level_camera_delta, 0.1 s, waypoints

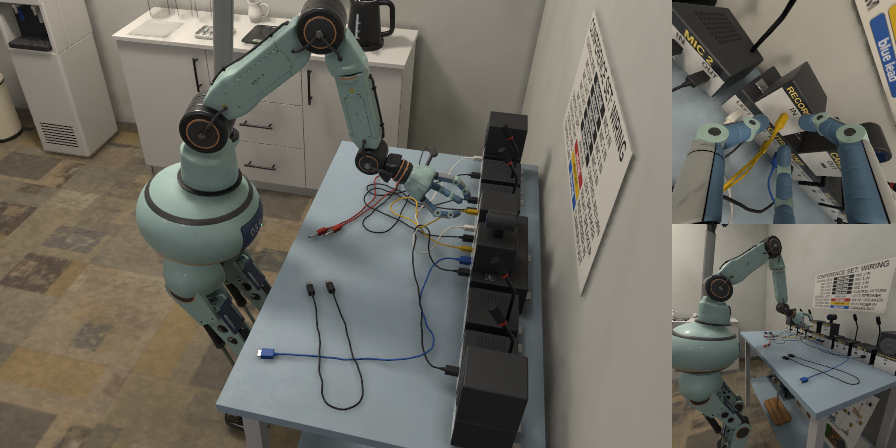R 309 879 1191, 88 42 -21, -4 -38 -92, 40, tips 0 -28 146, 24 14 146, -24 14 146. Base. Camera 1027, 0 62 78, 100 0 0

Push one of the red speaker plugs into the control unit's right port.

R463495513499520502506t500497500i503501500m497502500 B500500500
